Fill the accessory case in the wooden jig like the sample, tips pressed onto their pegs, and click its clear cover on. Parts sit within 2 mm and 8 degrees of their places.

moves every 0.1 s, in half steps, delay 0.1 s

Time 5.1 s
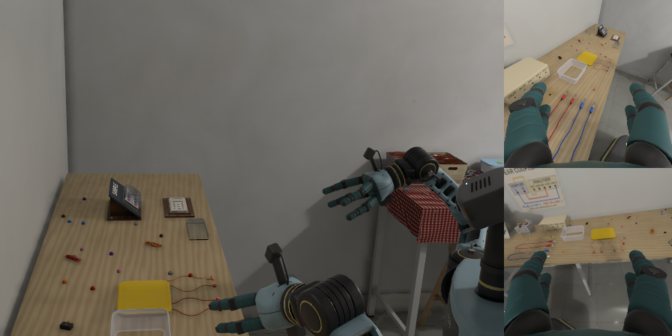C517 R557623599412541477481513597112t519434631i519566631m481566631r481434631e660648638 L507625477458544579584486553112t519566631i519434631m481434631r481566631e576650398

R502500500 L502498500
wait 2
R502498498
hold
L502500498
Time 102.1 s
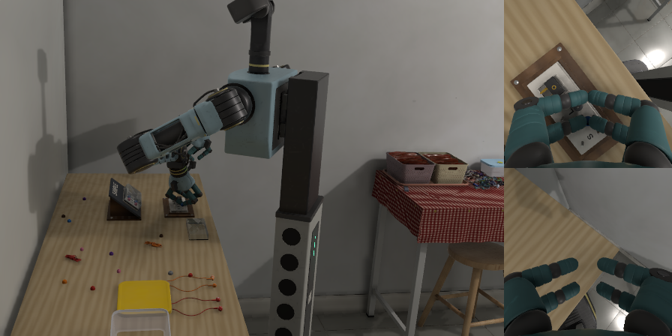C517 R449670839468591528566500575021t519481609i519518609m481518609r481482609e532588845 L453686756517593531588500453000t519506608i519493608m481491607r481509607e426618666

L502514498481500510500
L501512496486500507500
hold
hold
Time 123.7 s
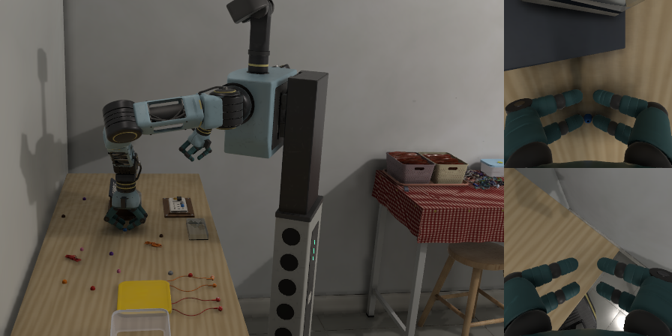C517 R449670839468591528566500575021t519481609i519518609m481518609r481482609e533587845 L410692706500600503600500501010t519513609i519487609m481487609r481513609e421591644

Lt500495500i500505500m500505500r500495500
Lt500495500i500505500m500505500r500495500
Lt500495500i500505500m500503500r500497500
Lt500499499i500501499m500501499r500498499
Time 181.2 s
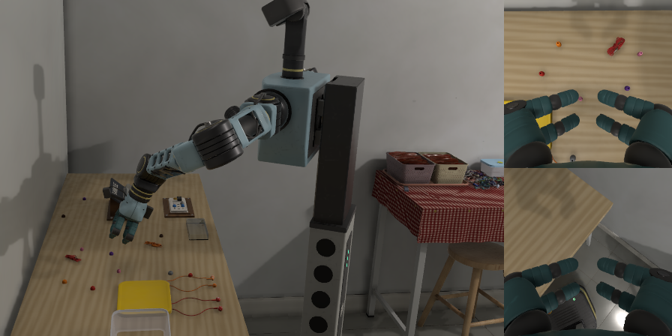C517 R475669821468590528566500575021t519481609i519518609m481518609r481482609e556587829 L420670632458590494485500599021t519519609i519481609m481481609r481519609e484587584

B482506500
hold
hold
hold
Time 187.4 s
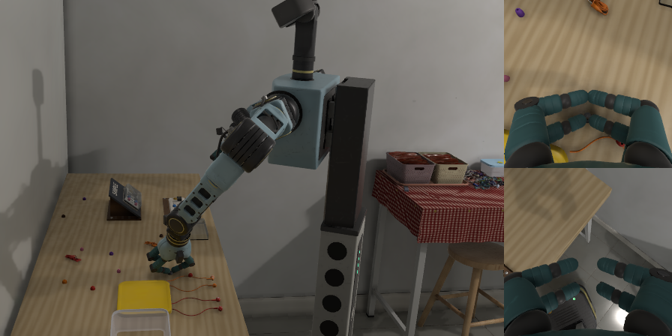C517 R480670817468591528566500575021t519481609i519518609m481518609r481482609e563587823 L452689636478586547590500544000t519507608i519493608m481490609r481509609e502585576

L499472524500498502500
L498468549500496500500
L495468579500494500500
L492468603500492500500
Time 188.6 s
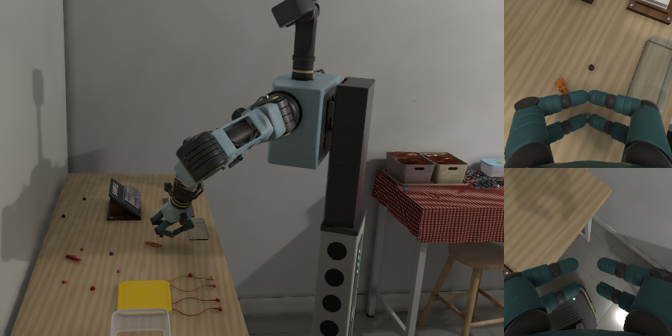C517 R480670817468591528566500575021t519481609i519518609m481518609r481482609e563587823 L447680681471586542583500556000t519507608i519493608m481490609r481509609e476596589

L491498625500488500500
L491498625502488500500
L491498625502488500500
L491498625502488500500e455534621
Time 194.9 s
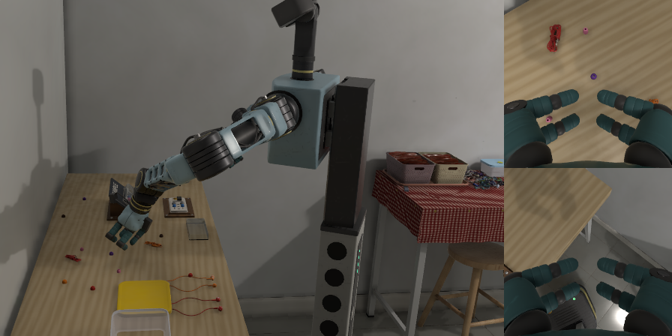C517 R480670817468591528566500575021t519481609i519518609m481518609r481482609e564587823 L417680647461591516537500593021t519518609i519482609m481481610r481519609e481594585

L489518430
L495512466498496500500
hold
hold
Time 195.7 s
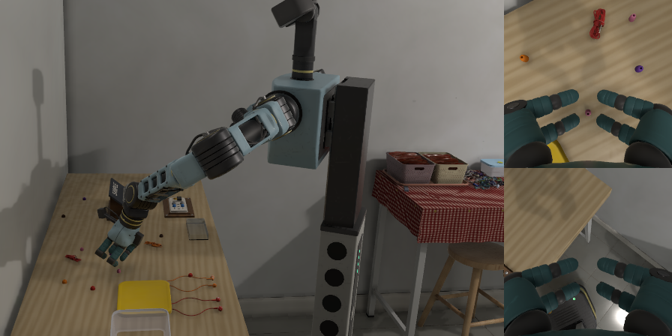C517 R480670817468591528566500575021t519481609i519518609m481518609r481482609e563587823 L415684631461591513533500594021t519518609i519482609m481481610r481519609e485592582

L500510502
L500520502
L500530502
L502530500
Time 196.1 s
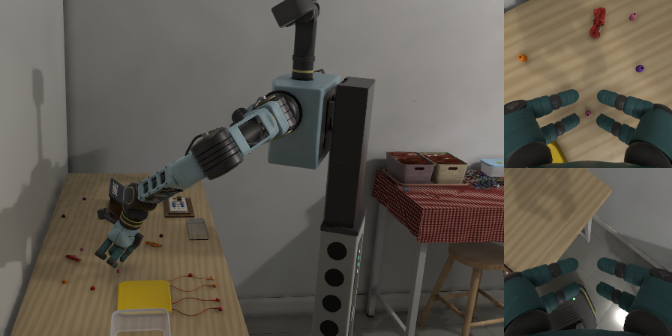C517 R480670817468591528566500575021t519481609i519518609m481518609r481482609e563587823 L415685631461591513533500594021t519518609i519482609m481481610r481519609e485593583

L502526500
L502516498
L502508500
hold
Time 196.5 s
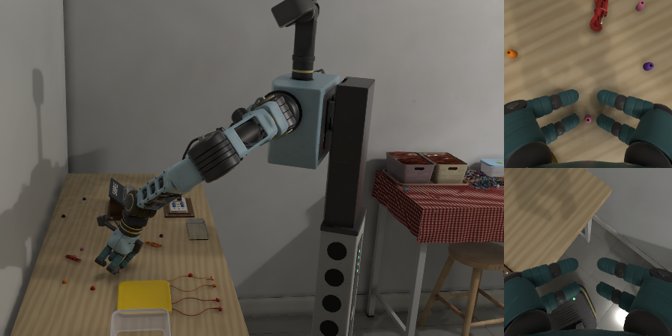C517 R480670817468591528566500575021t519481609i519518609m481518609r481482609e563587823 L414690632461591514533500594021t519518609i519482609m481481610r481519609e483594584

hold
Lt500495500i500505500m500505500r500495500
hold
Lt500495500i500505500m500505500
Lt500495500i500505500m500505501r500495501
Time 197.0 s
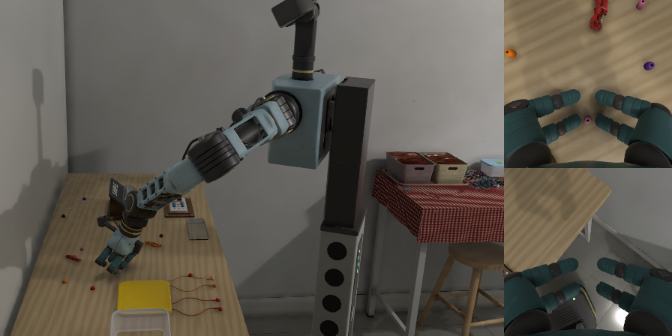C517 R480670817468591528566500575021t519481609i519518609m481518609r481482609e563587823 L415690632461591513533500594014t519515609i519485609m481484609r481516609e483595584

Lt500495500i500505500m500505501r500495501
Lt500495500i500505500
Lt500495500i500505500m500505500r500495500
Lt500495500i500505500m500500499r500500499
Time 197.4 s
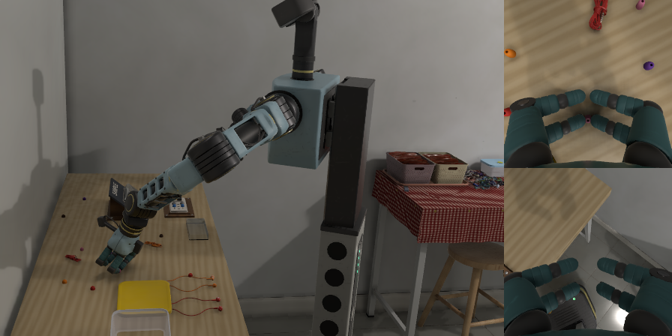C517 R480670817468591528566500575021t519481609i519518609m481518609r481482609e563587823 L415690632461591513533500594003t519509609i519490609m481490609r481511609e483595584

Lt500500499i500501499m500501499r500499499
Lt500499498i500502497m500504497r500496497
Lt500500499i500501498m500503499r500497499
Lt500499499i500502498m500503498r500497498
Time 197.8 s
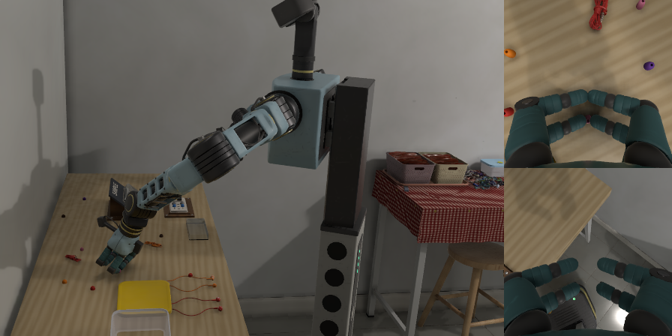C517 R480670817468591528566500575021t519481609i519518609m481518609r481482609e563587823 L415690632461591513533500594000t519507609i519493609m481490609r481510609e483595584

Li500501499m500502499r500498499
Lt500500499
hold
L502498498
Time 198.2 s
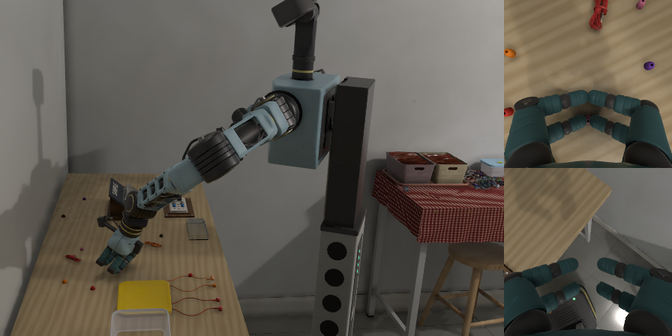C517 R480670817468591528566500575021t519481609i519518609m481518609r481482609e563587823 L415690632461591513533500594000t519507608i519493608m481491608r481510608e483595584

L502494498
L502486502t500499500i500502499m500503499r500497499
L503474507t500498499i500502498m500504498r500496498
L507466524500502500500t500499500i500501499m500502499r500499499
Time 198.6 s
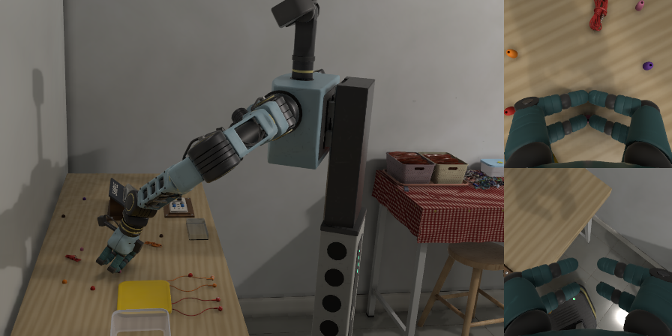C517 R480670817468591528566500575021t519481609i519518609m481518609r481482609e563587823 L415689632461591513533500594000t519507608i519493608m481492608r481508608e483594584

L515462546500506500500r500499500
L522462576500508500500t500499500i500501500e484496509
L531466603500510500500e471504518
L537474621500512500500e459514530
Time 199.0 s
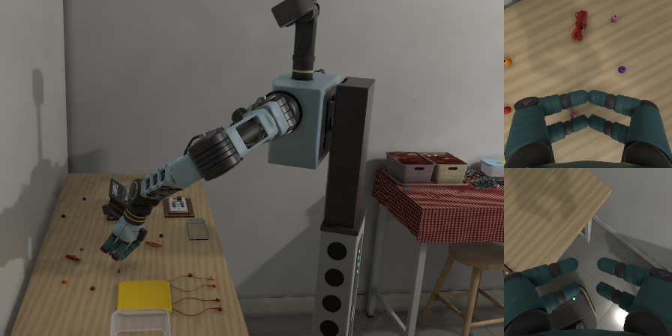C517 R480670817468591528566500575021t519481609i519518609m481518609r481482609e563587823 L417683640461591515536500593000t519506608i519493608m481493608r481508608e483593584

L539484629500514500500i500502499e450524540
L541492632500514500500m500501500
L541496632500514500500
L539498631502512500500
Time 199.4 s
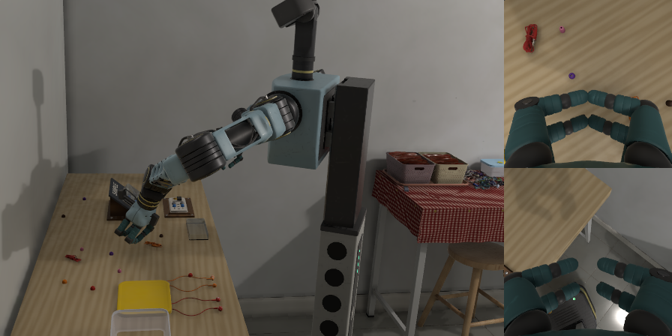C517 R480670817468591528566500575021t519481609i519518609m481518609r481482609e563587823 L423681662463591517543501591000t519506608i519493608m481493608r481507608e476596590

L541498632502514500500
L541498632502514500500
L541498632500514500500e448534591
L541498630500512500500e450532600
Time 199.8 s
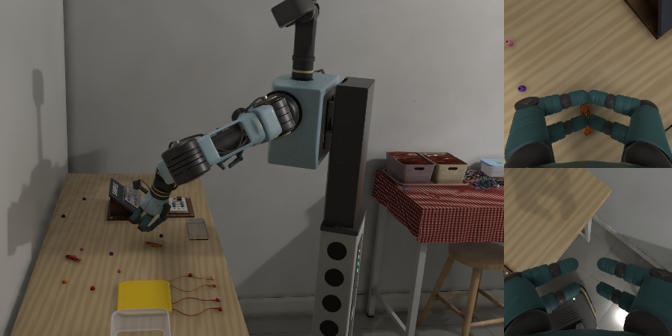C517 R480670817468591528566500575021t519481609i519518609m481518609r481482609e564587823 L429680684464591520549500587000t519506608i519493608m481493608r481507608e466603601

L541500630500512500500e455526605
L541498630502514500500e465530607
L541498632502514500500e474528611
L539498629502514500500
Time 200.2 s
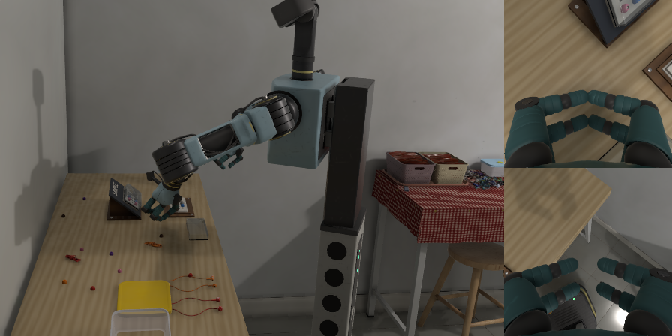C517 R480670817468591528566500575021t519481609i519518609m481518609r481482609e564587823 L435681706466591523556500583000t519506608i519493608m481493608r481507608e458608618

L541498630502514500500
L541498630502514500500
L541500630502512500500
L538504619502512500500
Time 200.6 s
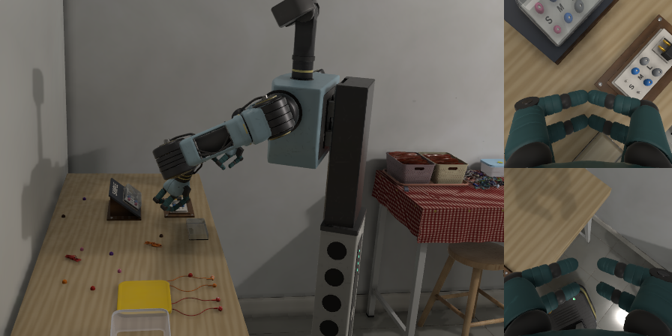C517 R480670817468591528566500575021t519481609i519518609m481518609r481482609e563587823 L441681729468591525562500578000t519506608i519493608m481493608r481507608e455612638

L533508603502510500500
L526510577502508500500
L516510549502506500500
L509508524
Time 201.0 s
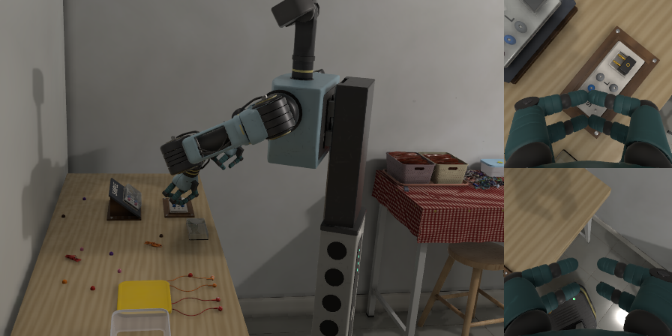C517 R480670817468591528566500575021t519481609i519518609m481518609r481482609e563587823 L446682746469591527566500575000t519506608i519493608m481493608r481507608e458615655

hold
hold
hold
L497498487
L492498470500498500500t500502500i500499500m500498500r500502500
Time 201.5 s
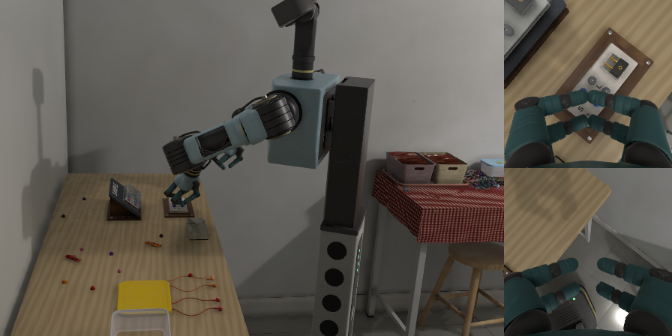C517 R480670817468591528566500575021t519481609i519518609m481518609r481482609e563587823 L447683748469591528567500574000t519506608i519493608m481493608r481507608e459615658

L480498430500494500500t500508501i500493501m500492501r500507501
L468500391500488500500t500511501i500489501m500489501r500510501
L460500356500486500500t500510501m500490501r500509501
L454500336500484500500t500506500
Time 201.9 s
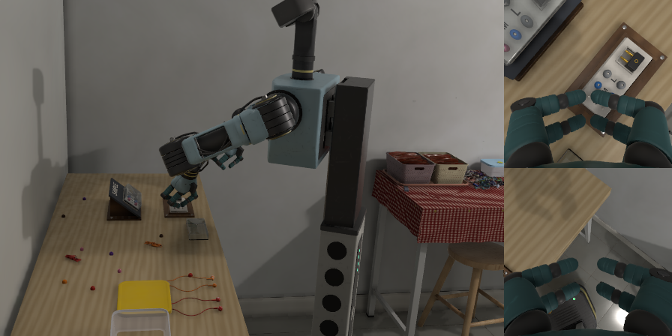C517 R480670817468591527566500575021t519481609i519518609m481518609r481482609e563587823 L444683739468591527565500576009t519513609i519488609m481487609r481513609e457615650

L451500328500484500500i500497500
L450500325498482500500
L452500326498482500500
L452500326498482500500
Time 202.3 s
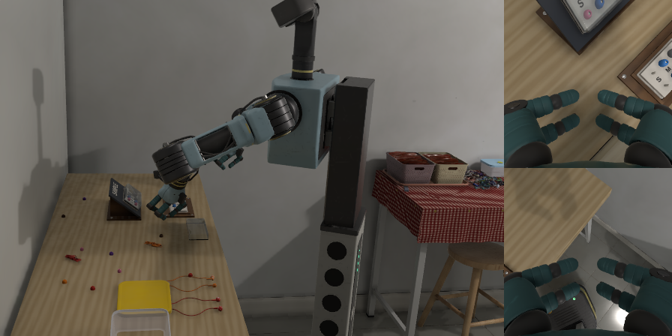C517 R480670817468591528566500575021t519481609i519518609m481518609r481482609e564587823 L437683712466591525558499582021t519519609i519482609m481481609r481518609e457611625

L452500326498482500500
L450500325498482500500
L450500325498482500500
L452500326500482500500
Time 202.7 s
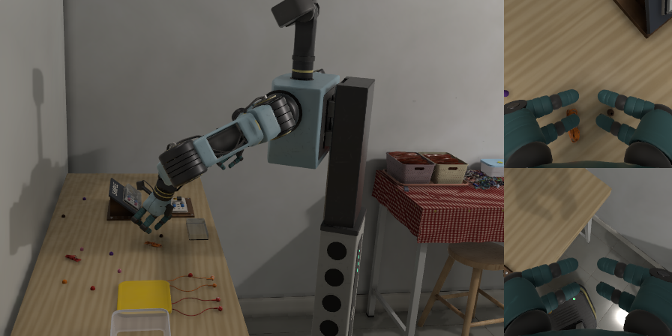C517 R480670817468591528566500575021t519481609i519518609m481518609r481482609e564587823 L429683683464591521549500587021t519519609i519482609m481481609r481518609e466604603

L452500326500482500500
L453500328500484500500
L454502334500484500500
L457504347498484500500
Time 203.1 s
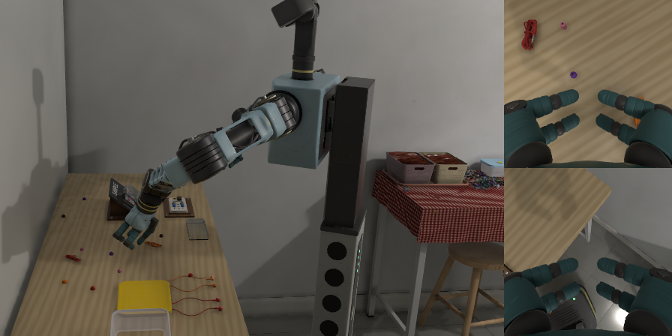C517 R480670817468591528566500575021t519481609i519518609m481518609r481482609e563587823 L421683654462591517540499591021t519519609i519482609m481481609r481518609e478596588

L468504385
L479502426498492502500
L492502463
hold
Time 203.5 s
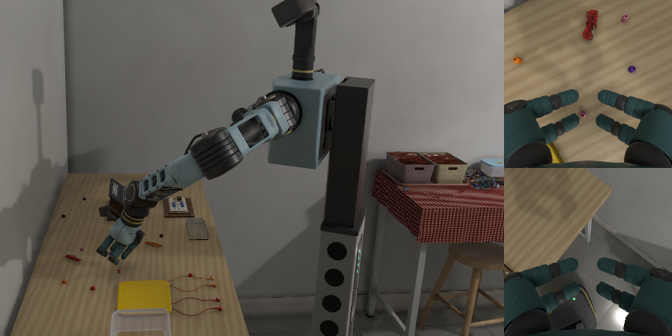C517 R480670817468591528566500575021t519481609i519518609m481518609r481482609e563587823 L415684633461591514534500594021t519519609i519482609m481481609r481518609e485592583

hold
L502498498500500500500
hold
hold
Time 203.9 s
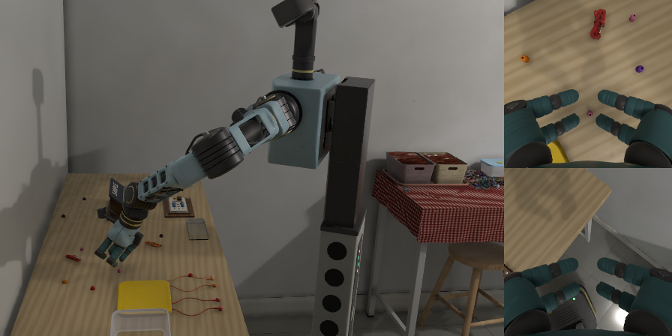C517 R480670817468591528566500575021t519481609i519518609m481518609r481482609e563587823 L415684631461591513533500594021t519519609i519482609m481481609r481518609e485592582

hold
L502510502
L503522505
L505532505
L505532505
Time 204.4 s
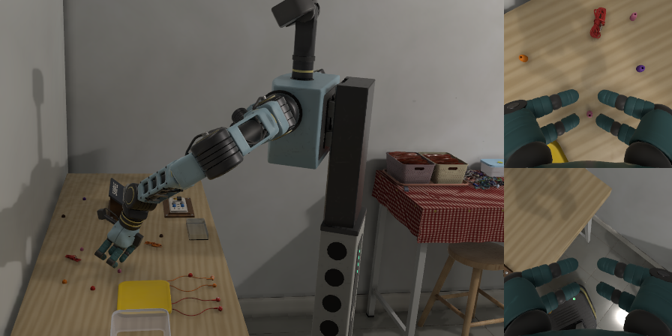C517 R480670817468591528566500575021t519481609i519518609m481518609r481482609e563587823 L415685631461591514533500594021t519519609i519482609m481481609r481518609e485592583

L503526503
L502518500
hold
hold
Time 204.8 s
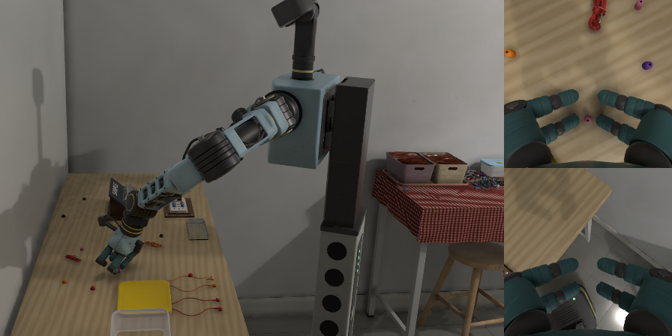C517 R480670817468591528566500575021t519481609i519518609m481518609r481482609e563587823 L415690632461591514533500594021t519519609i519482609m481481609r481518609e483594584

L502504498
hold
Lr500501501
hold
Lt500495500i500505500m500505501r500496501
hold
Lt500495500i500505500r500495501
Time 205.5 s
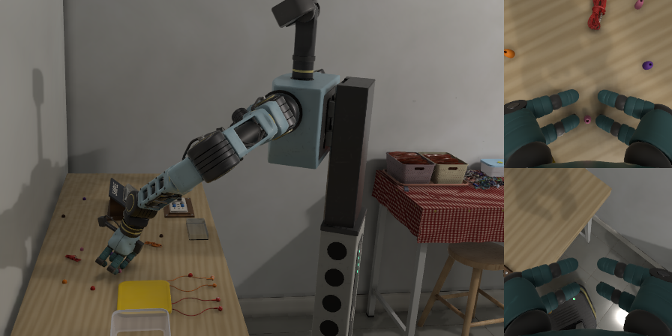C517 R480670817468591528566500575021t519481609i519518609m481518609r481482609e563587823 L415690632461591513533500594020t519518609i519482609m481482609r481518609e483595584

Lt500495500i500505500m500505501r500495501
Lt500495500i500505500m500505501r500495501
Lt500495500i500505500r500495501
Lt500495500i500505500m500505501r500495501
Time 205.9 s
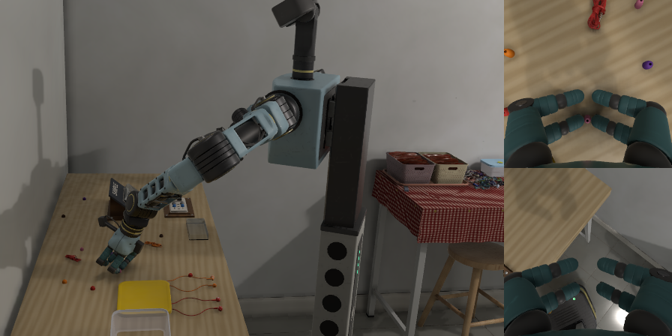C517 R480670817468591528566500575021t519481609i519518609m481518609r481482609e563587823 L415690632461591513533500594007t519511609i519489609m481488609r481511609e483595584

Lt500495500i500505500m500499500r500501500
Lt500500499i500501499m500501499r500499499
Lt500500498i500502497m500503497r500497497
Li500501498m500502499r500498499
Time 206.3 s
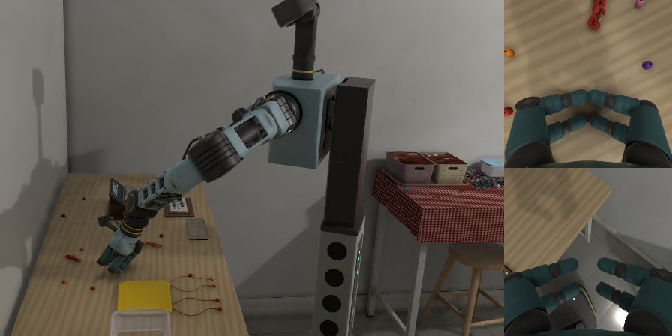C517 R480670817468591528566500575021t519481609i519518609m481518609r481482609e563587823 L415690632461591513533500594000t519507609i519493610m481490609r481509608e483595584

Lt500499498i500503497m500504498r500496498
Lt500499499i500502498
hold
Lt500500501i500499500m500501500r500498500
L502500498i500500501
L502498498i500500501
L502496498t500499499i500502499m500502499r500498499
L500492498m500503498r500497498
hold
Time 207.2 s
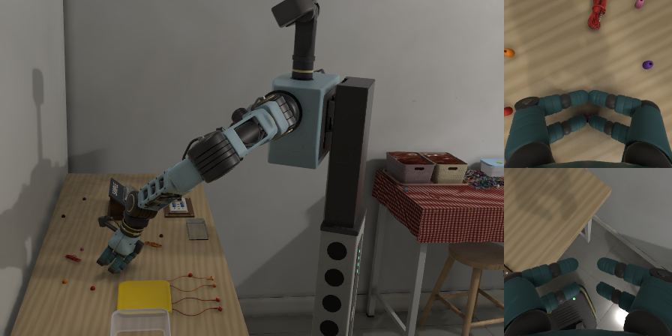C517 R480670817468591528566500575021t519481609i519518609m481518609r481482609e563587823 L415690632461591513533500594000t519507608i519493608m481490608r481509608e483594584

L502492500t500500501i500500499m500502499r500498499
L502494500t500500501
hold
Lt500499499i500502499m500503498
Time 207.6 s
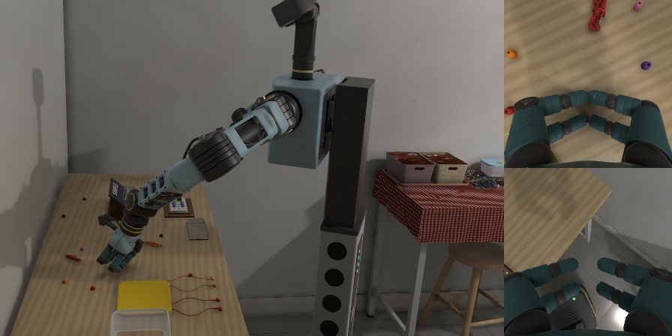C517 R480670817468591528566500575021t519481609i519518609m481518609r481482609e563587823 L415689632461591514533500594000t519507609i519493608m481490608r481509608e483594584

Lr500497498
hold
Li500501500m500502499r500498499
Lt500501500
Lt500501500
L503500503t500499500
Lt500498499i500502499m500503498r500497498
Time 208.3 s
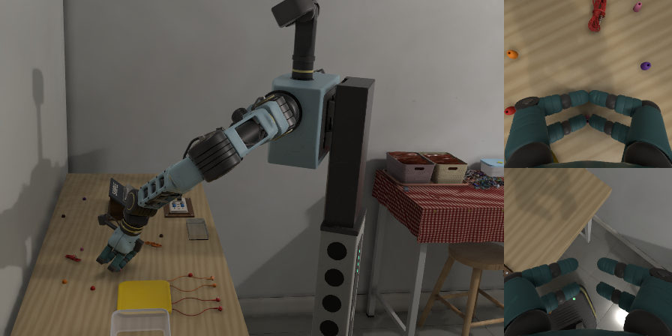C517 R480670817468591528566500575021t519481609i519518609m481518609r481482609e563587823 L415689632461591514533500594000t519508608i519493608m481490609r481509609e483594584

hold
Lt500500499i500500499m500502499r500498499
Lt500501500
Lt500500501
Lt500499500i500501499m500503498r500497498
L502496498t500498499i500502499
L502492498
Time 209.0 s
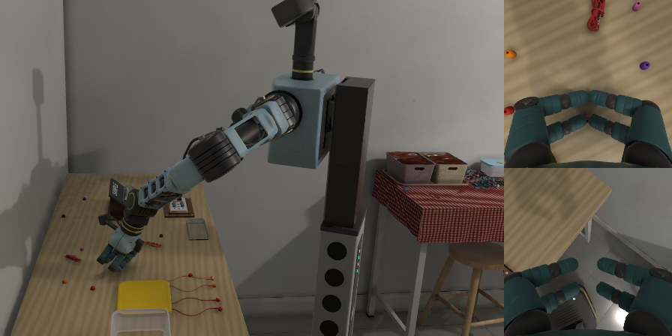C517 R480670817468591528566500575021t519481609i519518609m481518609r481482609e563587823 L415689632461591514533500594000t519507609i519493608m481490609r481509609e483594584

L502486500
L503478507t500501500i500500501m500502499r500499499
L506472520500502500500t500501500i500500501
L513468542500504500500t500500501i500501500
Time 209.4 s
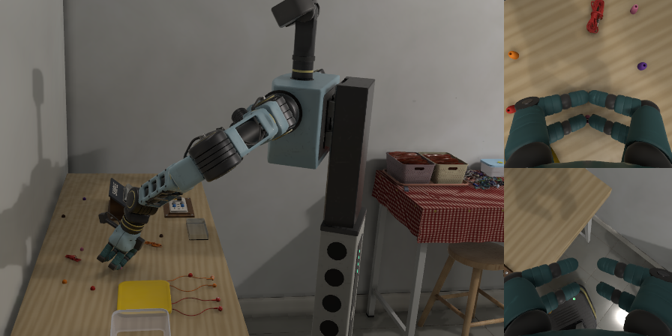C517 R480670817468591528566500575021t519481609i519518609m481518609r481482609e563587823 L415687633461591514533500594000t519507608i519493608m481490609r481509609e484593583

L520468568500506500500t500499499m500503498r500497498e484498509
L529470592500508500500t500498499i500502498e471504518
L532476607500510500500
L536486616500512500500t500499500i500500499m500502499r500498499
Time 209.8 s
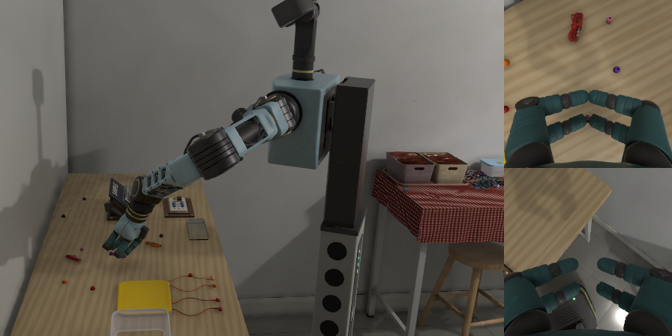C517 R480670817468591528566500575021t519481609i519518609m481518609r481482609e563587823 L418682642461591515536500593000t519507608i519494608m481491608r481509609e482593584

L535492620500514500500
L537496623502514500500
L535498622502512500500
L537498621502512500500t500499499i500502499m500503498r500497498
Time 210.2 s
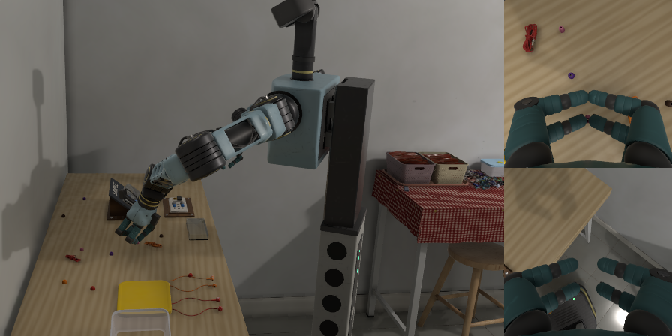C517 R480670817468591528566500575021t519481609i519518609m481518609r481482609e564587823 L423680662462591517542501591000t519507608i519493608m481490609r481509609e474597591

L537500621500512500500e445532574
L537498621500512500500
L537498621500512500500t500501500i500501500m500502499r500498499
L537498621500512500500
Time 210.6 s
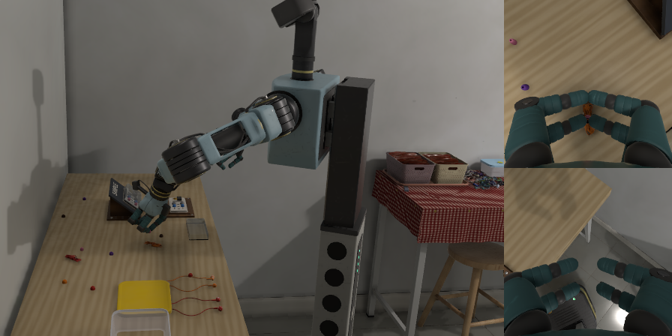C517 R480670817468591528566500575021t519481609i519518609m481518609r481482609e564587823 L428680683463591520548501587000t519507608i519493608m481491609r481509609e465603602

L537498621502512500500
L537498621502512500500t500499499i500501499m500503498r500497498
L538498619502512500500t500498499i500502499
L538498619500512500500
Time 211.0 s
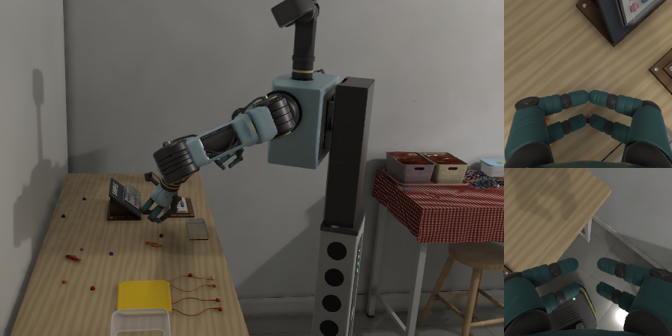C517 R480670817468591528566500575021t519481609i519518609m481518609r481482609e564587823 L434680703465591522554500584000t519508608i519494608m481491609r481509609e458608618

L538498619502514500500e484516609
L538498619502514500500t500500501i500499500m500502499r500498499
L538500619502512500500t500500501
L536500616502512500500t500499500
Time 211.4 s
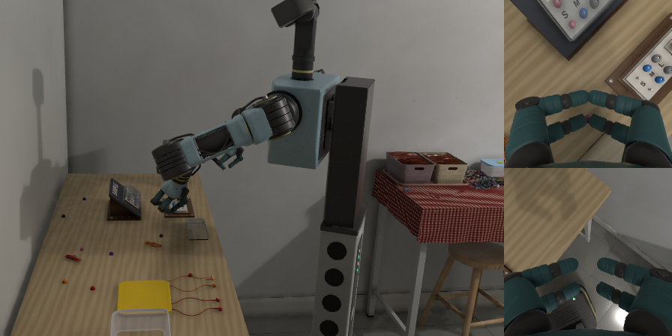C517 R480670817468591528566500575021t519481609i519518609m481518609r481482609e564587823 L440681724467591524560500580000t519507608i519494608m481491609r481509609e455612636

L534504608502512500500t500499499i500502499m500503498r500497498
L529508592502510500500
L522510570502508500500t500499499
L513510544t500500499i500501500m500502499r500498499
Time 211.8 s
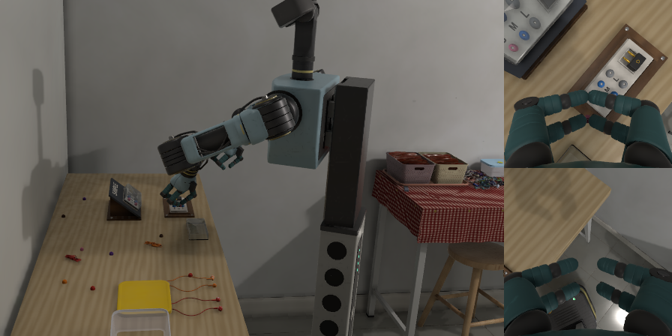C517 R480670817468591528566500575021t519481609i519518609m481518609r481482609e564587823 L445681743469591527565500576000t519507608i519493608m481491609r481509609e457614653

L508506520t500501500
Lt500501500
Lt500499500
L500500498t500498499i500502498m500503497r500497497
